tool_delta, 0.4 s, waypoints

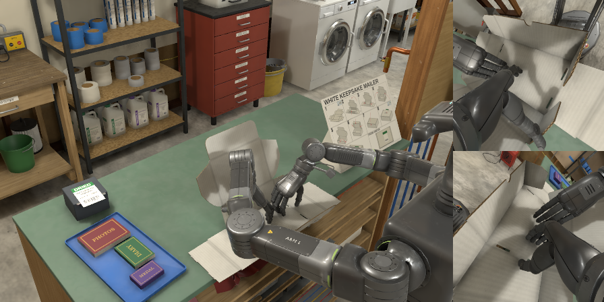R 234 988 1165, 4 100 7, -81 8 -58, 51, tips 15 14 124, 21 80 126, 4 80 125, -12 81 122, -28 82 109. L 76 965 1080, -40 91 -7, -90 -41 -17, 96, tips 15 37 106, 21 -130 107, 4 -130 108, -13 -131 104, -31 -125 83. Base. Camera 1869, 1 54 84, 100 -1 0

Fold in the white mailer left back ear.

R501502511503500500508t500500500i500517499m500500500r500500500l500500500 L526480505500503494499t500499501i500500501m500500500r500500500l500500500 B500500500
